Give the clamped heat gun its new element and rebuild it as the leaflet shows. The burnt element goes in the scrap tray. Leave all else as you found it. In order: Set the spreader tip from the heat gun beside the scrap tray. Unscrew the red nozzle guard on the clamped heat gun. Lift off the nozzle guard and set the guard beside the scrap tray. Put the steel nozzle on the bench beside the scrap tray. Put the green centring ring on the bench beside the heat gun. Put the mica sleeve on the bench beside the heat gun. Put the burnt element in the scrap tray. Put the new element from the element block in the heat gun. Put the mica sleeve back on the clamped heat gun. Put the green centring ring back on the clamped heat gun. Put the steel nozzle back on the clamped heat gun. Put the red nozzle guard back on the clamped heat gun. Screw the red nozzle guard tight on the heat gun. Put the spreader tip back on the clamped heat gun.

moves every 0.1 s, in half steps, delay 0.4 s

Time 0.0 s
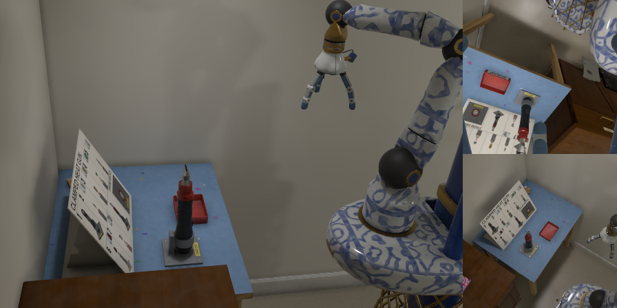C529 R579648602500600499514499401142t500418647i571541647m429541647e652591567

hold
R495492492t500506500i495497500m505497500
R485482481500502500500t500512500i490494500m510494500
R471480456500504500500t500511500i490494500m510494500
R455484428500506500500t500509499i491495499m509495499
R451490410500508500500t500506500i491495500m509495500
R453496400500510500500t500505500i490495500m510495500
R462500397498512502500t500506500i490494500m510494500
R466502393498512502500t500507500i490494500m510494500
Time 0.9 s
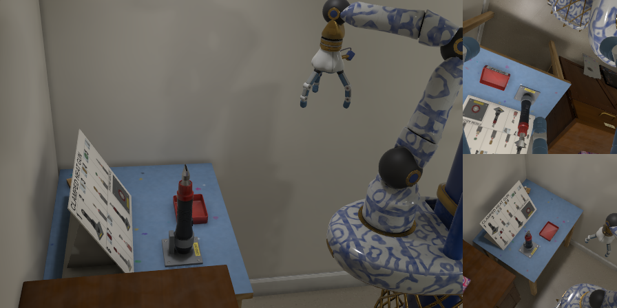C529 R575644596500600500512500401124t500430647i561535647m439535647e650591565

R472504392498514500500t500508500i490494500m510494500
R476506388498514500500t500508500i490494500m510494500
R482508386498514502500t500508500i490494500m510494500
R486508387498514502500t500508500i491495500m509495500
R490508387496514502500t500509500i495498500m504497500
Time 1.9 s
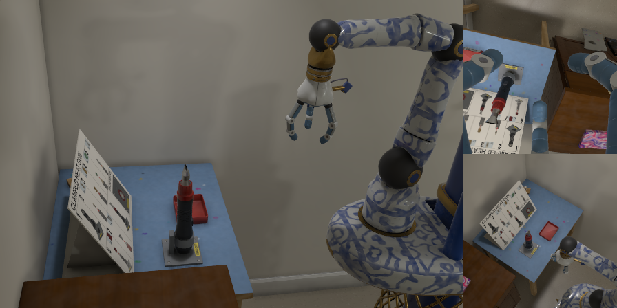C529 R560646540500600501489501401069t500452647i535520647m465520647e640587557

R502508386496512500500t500502500i505503501m495503501
R502508388498510500500
R502506394498510500500
R499504404498508502500
R496502425498506502500
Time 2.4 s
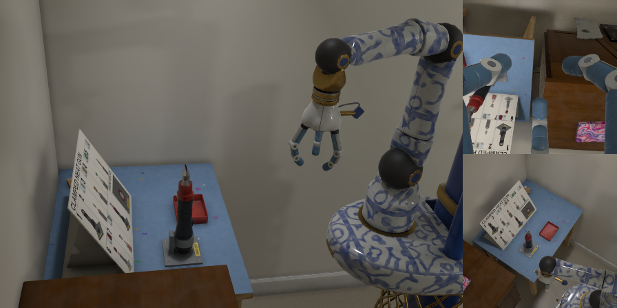C529 R560648510500600501476501403056t500460646i529517646m471517646e631585551

R496502448
R496500470
R499500488
R500498498498500500500
hold
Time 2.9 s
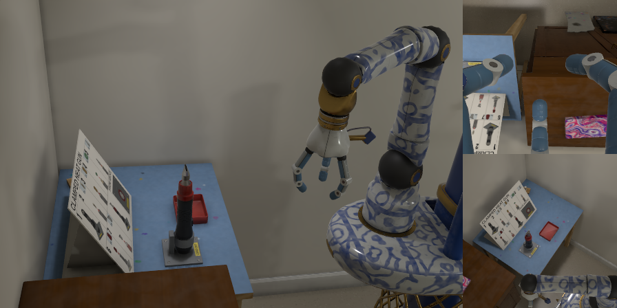C529 R560649486500600501469501405060t500462646i533519647m467519647e620585542

R498500500
hold
B500499500
B503495500
B508487500
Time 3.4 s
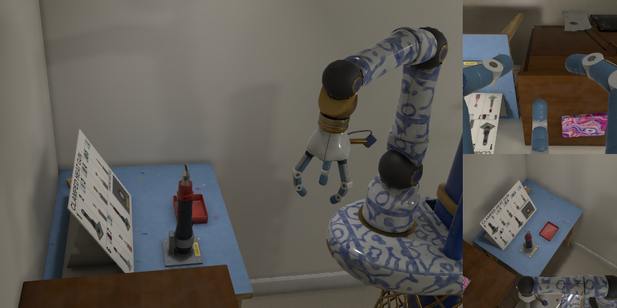C529 R560649483500600500469500405060t500462646i533519647m467519647e618585540

B514477500
B519468500
B523460500
B527453500
B530449500
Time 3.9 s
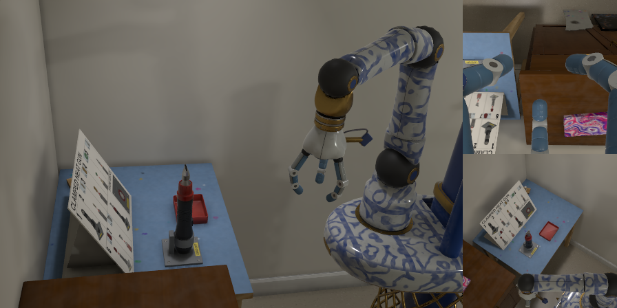C529 R557650486500600500469500405060t500462646i533519647m467519647e616585542

B533443500
B534441500
B535440501
B535441500
B534442500
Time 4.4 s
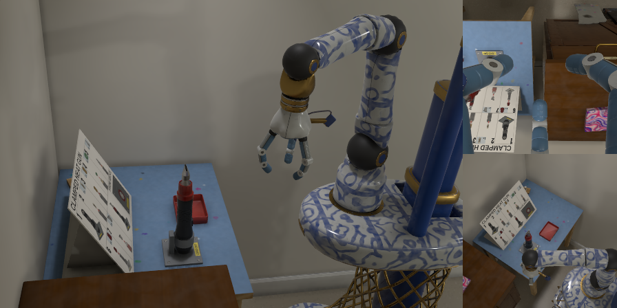C529 R540650508500600500469500405060t500462646i533519647m467519647e600585562

B532445500
B529451500
B525458500
B520466500
B515473500
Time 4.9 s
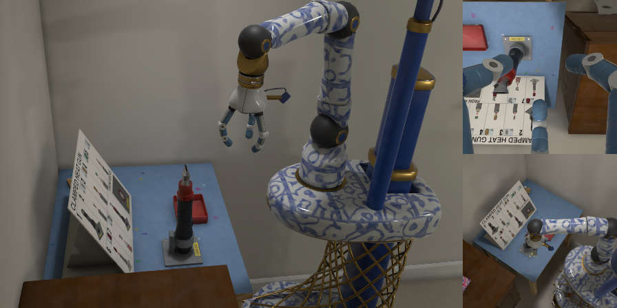C529 R518650536500600500469500405060t500462646i533519647m467519647e578585590

B510483500
B505492500
hold
hold
hold
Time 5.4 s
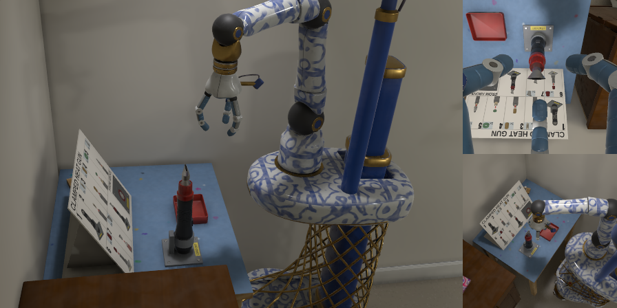C529 R504649554500600500469500405060t500462646i533519647m467519647e563585609

hold
hold
R494512500
R488526499
R480542501
R476554500
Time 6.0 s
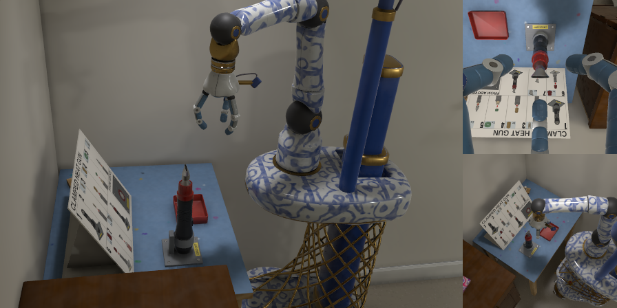C529 R503650554500600500469500405060t500462646i533519647m467519647e561585611

R474554500
R476550500
R484536501
R490526501
R494512500
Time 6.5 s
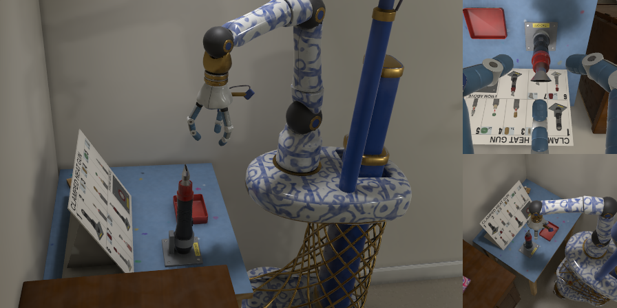C529 R499659554501600500469501405060t500462646i533519647m467519647e559586609

hold
R500500500
hold
R498500500t500502500i498499500m502499500
R488506497t500508500i493496500m507496500
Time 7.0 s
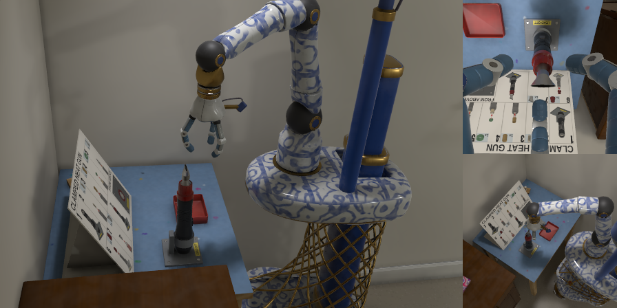C529 R496667554500600500469500405060t500462646i533519647m467519647e555587607

R475514492t500506500i496498500m504498500
R455522487t500507498i490494497m510494497
R445528482t500501500i498499500m502499500
R453534484t500503501i497498501m503498501
R471538492i499499501m501499501
R488538497t500504501
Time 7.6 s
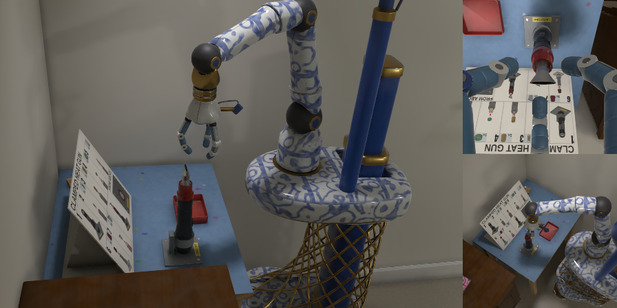C529 R492669553500600500469500405049t500468646i528516647m472516647e553587606

R496536500t500510497i487492495m513492495
R500536500t500502500i499500500m501500500
R500532500t500499500
R500530500
R500526500
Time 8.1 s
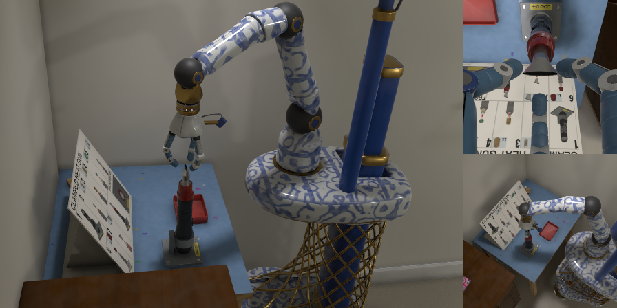C529 R483678550501600500468500405039t500472647i524513646m476513646e543591600

R500514500
hold
hold
hold
hold
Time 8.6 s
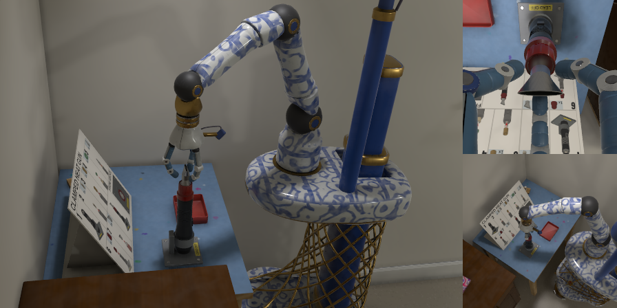C529 R483686550500600500468500405037t500473646i523513646m477513646e541592598

Rt500504500i496498500m504498500
hold
Rt500504500i496498500m504498500
Rt500504500i496498500m504497500
Rt500504500i496498500m504497500
Rt500504500i496498500m504497500
Rt500504500i496497500m504498500
Rt500504500i496497500m504498500
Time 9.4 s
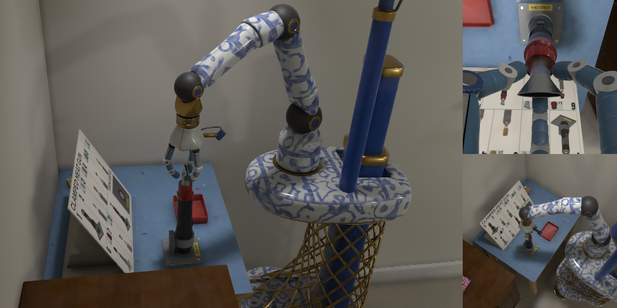C529 R483686550500600500468500405030t500477646i520512646m480512646e541592598

Rt500505500i500499500m502499500
Rt500503498i495497497m505497497
Rt500509495i486492492m513492492
Rt500514492i480489488m519489488
R500494500t500511495i484491492m514492492
R500480500i485491492
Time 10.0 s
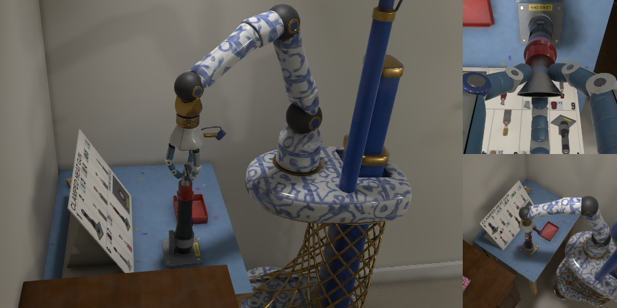C529 R483686550500600500468500405019t500483647i516509647m485509647e541592598

R502468502500502502500t500511495i485490491m515493492
R502460504t500513493i482489488m517492490
R497464520500504500500t500511494i484490490m515494492
R485474545500508498500t500511495i485491491m513495493
R479490573500514498500t500510495
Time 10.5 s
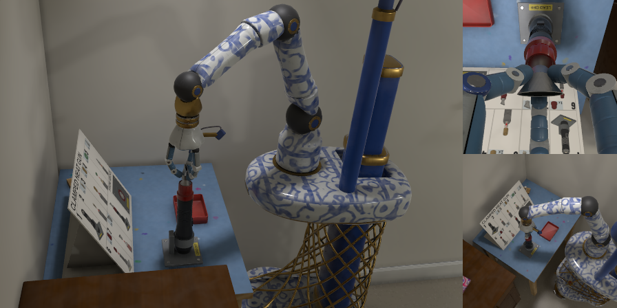C529 R483685550500600500468500405016t500483646i514509647m486507646e541592599

R475506592500520500500
R472524600500524500500
R470534604500528500500
R472542600500530500500t500511495i484489490m514494493
R473548596502530500500t500513494i482488489m516493492
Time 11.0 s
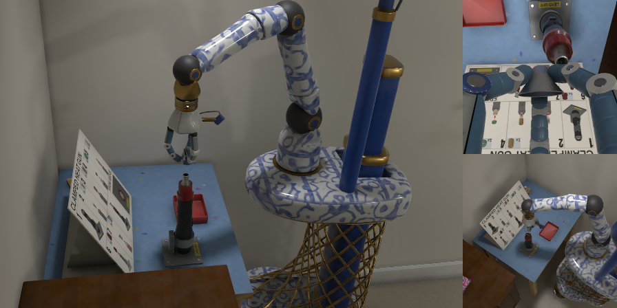C529 R481678559500600500462500407016t500484646i515509646m487507645e545589603

R473554594502532500500t500514493i480487487m518492490
R473558592500534500500t500515492i479487486m518491489
R477564589500534502500m518492489
R478568583502536502500i478487486
R478574581502536500500
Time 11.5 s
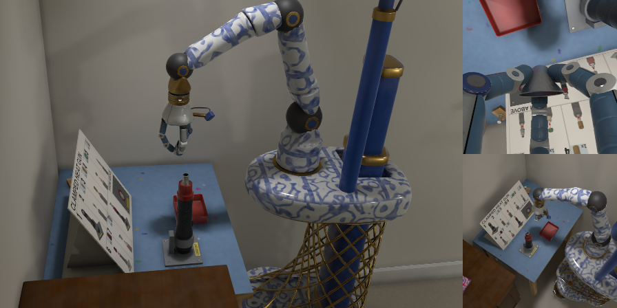C529 R474687586500600499440500420016t500484646i515509646m487507645e543589609

R476578574500534500500
R479584569500532502500
R483590563502532502500
R486596555502530502500i479486486m517493490
R486600547500528502500
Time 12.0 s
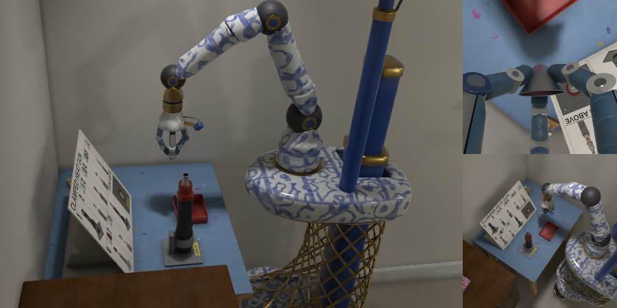C529 R467705608500600500418500443015t500484645i515509646m488506645e532593611

R489600537500524502500
R490596523500520502500e437558505
R495582510500514502500
R498564504500508502500i480485486m517494491
R498546502500504502500
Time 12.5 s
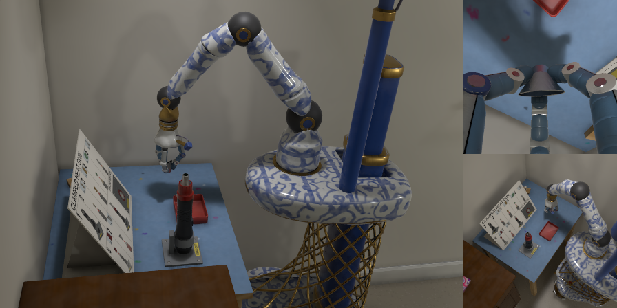C529 R463729625500600500405500468015t500484645i515509646m488506645e515604615

R500532498
R500520498t501512494i482486488m514496493
R500508500t501510495i485488490m510498495
Rt501511495i484488490m511497495
Rt501513493i480486487m513496493
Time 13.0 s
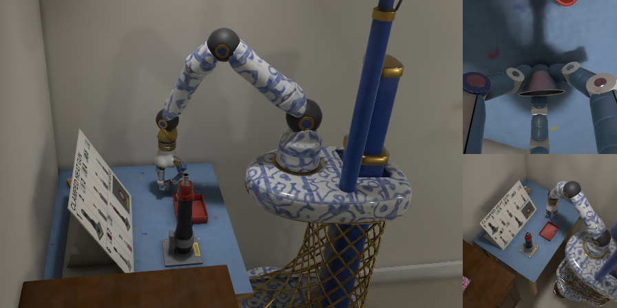C529 R462749628500600500402500480015t500484645i515509646m488506645e502617617

Rt501515493i478485486m515495492
Rt500507497i489492494m508497497
Rt500499500i500500501m500500501
Rt500499500i501500500m499501500
Rt500498500i501501500m499501500
R500502498t500498500i501501499m498501499
Rt500498500i502501500m498502500
Rt500491500i508505500m489506500
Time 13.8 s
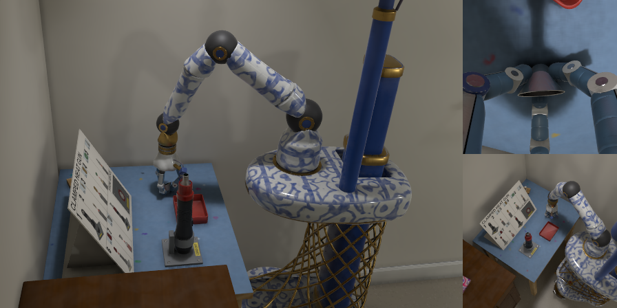C529 R462751628499600500402499480018t500482646i517509647m488507646e501618617

Rt500484500i515509500m485509501
Ri516510500
Rt500491501i513508500
Rt500498501i509505500
Rt500501501i505503500
Rt500501500i499499500
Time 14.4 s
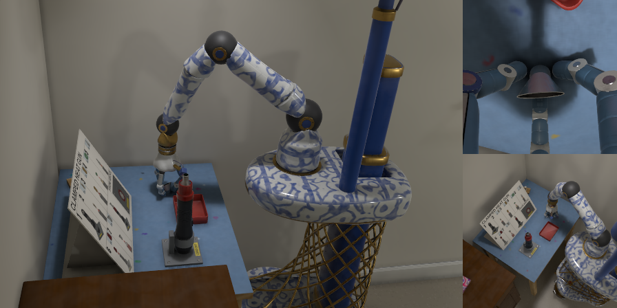C529 R462752628499600500402499480036t500473646i523513646m479512646e501618617

R500500500i497498500
R500488500
R500470500i496498500m499500500
R500450500500504500500i496498500
R500436500500508500500
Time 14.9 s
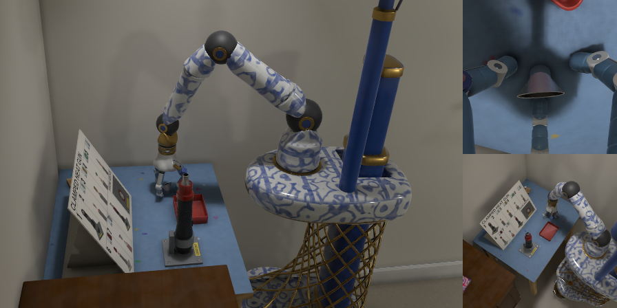C529 R462752628500600500402500480056t500466647i536520646m471517646e501618617

R503422492500522500500t500506499i494497499m507496499
R507408481500540498500t500499500i499499500m500500501
R511398463500558498500t500499500
R514400451500570500500m497502501
R519408439500580500500
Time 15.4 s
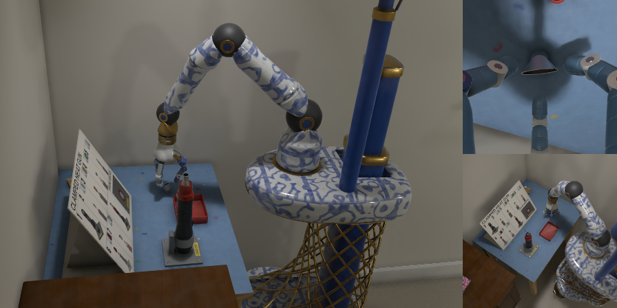C529 R462740628499600500401499484053t500466646i531518646m471517646e506612616

R521414431498586498500
R522418423498592498500
R522422419498598500500
R524426416500602500500
R525432412498602498500
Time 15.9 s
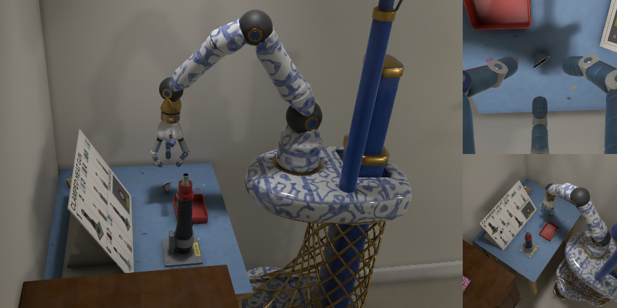C529 R465715616499600500409499542051t500466646i530517646m471517647e524599605

R525438410498600498500
R525440406498600500500
R527442404500598500500
R527448404498594498500
R527454402498588500500e528504470
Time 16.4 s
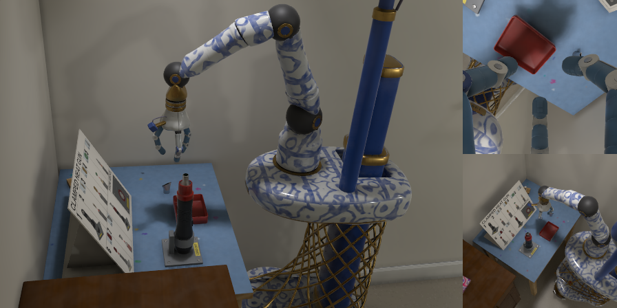C529 R471695594499600500476500597052t500466646i530517646m471517647e541592598

R528460400498580500500
R529470404498568500500
R524486414498556498500
R519504431498542498500
R511524457500526500500
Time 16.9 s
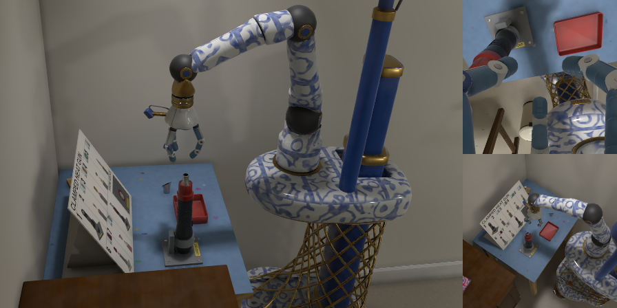C529 R478681569499600500558501582052t500466646i530517646m471517647e551590593

R505536480500514500500
R503540492
R500540498498500500500
R500542500
R500540502
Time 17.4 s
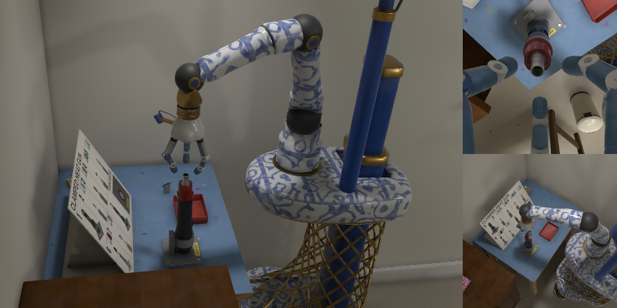C529 R483682551499600501585500553052t500466646i530517646m471517647e554593583

R500536502
R500526500
hold
hold
hold
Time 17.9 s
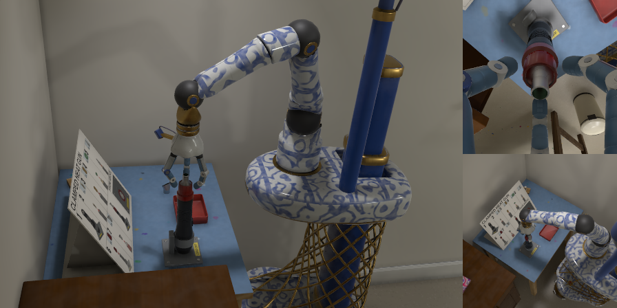C529 R483693550500600500585500552052t500466646i530517646m471517647e552596579

hold
Rt500502500i498500500m503498499
Rt500504500i496498500m505497499
Rm505497500
Rt500504500m504498500
Rt500504500i497498500m504498500
Rt500504500i497498500m504498500
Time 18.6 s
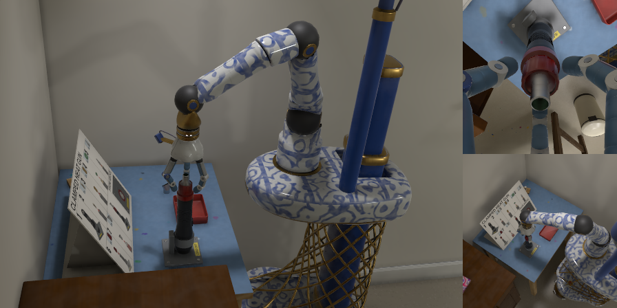C529 R483695550500600500585500552050t500467646i529517646m472516647e552597578

Rt500504500i497498500m504498500
Rt500504500i497498500m504498500
Rt500499500i497498501m499500500
Rt500503499i497498499m505497498
Rt500512496i487492494m515491493
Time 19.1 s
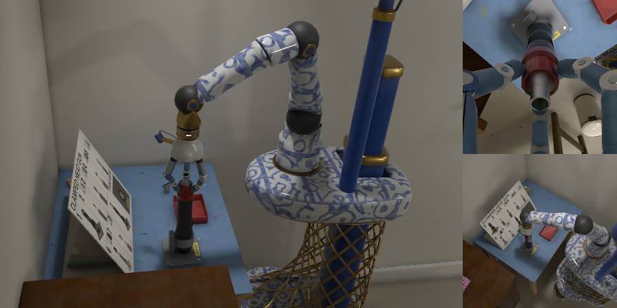C529 R483695550500600500585500552037t500473646i524514646m478513647e552597578

Rt500517493i482490490m521488489
R500500500500496500500
R500500500500476500500
R500498500500450500500t500514494m518489490
R500498502500422500500i484489492m519490490
R500498500502402500500t500516493i483485490m523491488
R500498500502392500500t500518492i484480489m528493487
R500498500502388500500t500520490i483477487m531494484
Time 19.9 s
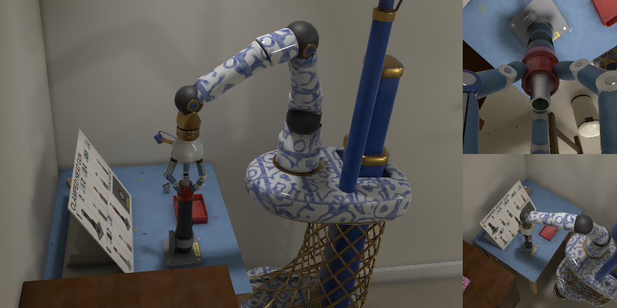C529 R483695550500600500582500558032t500476646i521513646m480511646e551597578

R500498500500388500500
R498498500500390500500i480479486m528491485
R496498500500390500500t500519491
R496498498500390500500
R496498498502392500500
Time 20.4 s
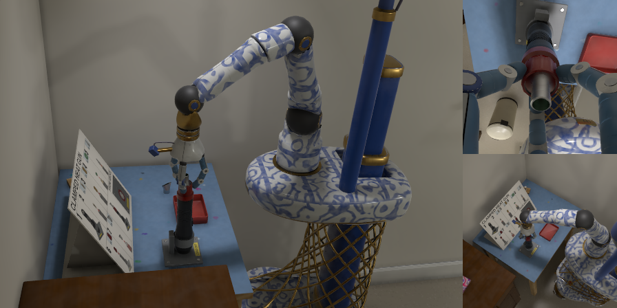C529 R484695550500600500509500600031t500476646i520515646m479509646e548595583

R496498498502390500500
R496498498500390500500i477480485
R498500496500392500500e493498508
R498500496500390500500
R500498496502390500500
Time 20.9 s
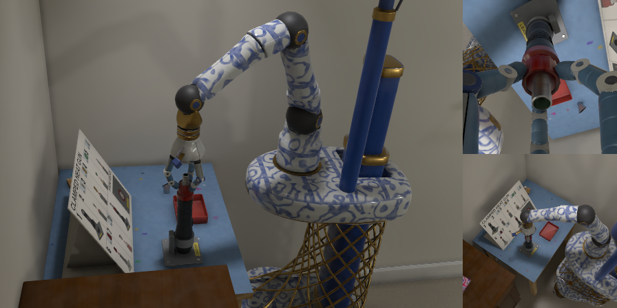C529 R484695551500600500421500562031t500477646i522514646m481511646e545594588

R500498496502390500500i478480485m526491486
R500500496502390500500
R502500496502390500500
R502500496502390500500
R502500496502390500500
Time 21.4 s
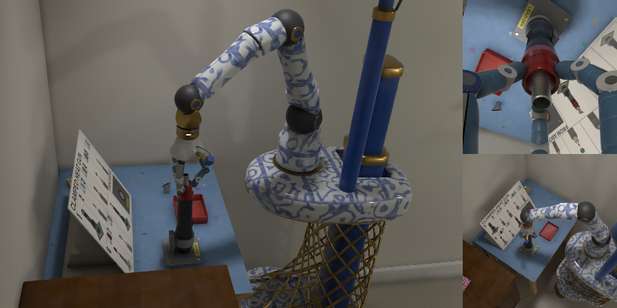C529 R483695551499600500406499467031t500476646i522513646m481511646e543593591

R504500498502388500500
R504500498502390498500
R504500500502390498500
R504500500502390500500
R504500502502390500500
